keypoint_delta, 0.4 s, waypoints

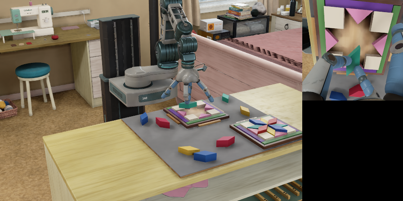R 150 732 1767, 0 100 -1, -24 0 -97, 14, tips 0 -16 158, 111 0 148, 0 17 158, -116 0 145. Base. Camera 825, -1 38 92, 100 3 0

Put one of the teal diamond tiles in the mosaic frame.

R493512508497500488501500516t500503499i500500501m500494497r501500501 B500500500
